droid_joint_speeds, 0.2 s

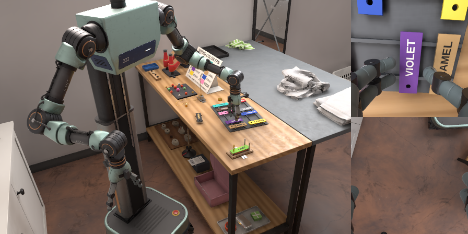R joints -15 39 112 38 -92 -76, 347 -385 146, 0 0 -100, 0 100 0, 126, tips 0 -75 146, 12 74 147, -12 74 147. L joints -10 37 85 37 -75 139, 356 463 48, 1 0 -100, 79 -61 0, 34, tips 0 26 146, 12 -25 147, -12 -25 147. Torso joints 892. Base. Camera 1056 -907 976, -55 66 -51, 79 60 -7

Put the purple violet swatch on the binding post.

[0.01, 0.00, -0.01, 0.00, 0.00, -0.01, 0.00, 0.000, 0.000, 0.000, 0.000, 0.000, 0.000, 0.000, 0.000, 0.000, 0.08, -0.14, -0.24, -0.12, 0.12, -0.13, 0.73, 0.000, 0.000, 0.000, 0.000, 0.000, 0.000, 0.000, 0.000, 0.000, 0.000, 0.000, 0.000, 0.00]
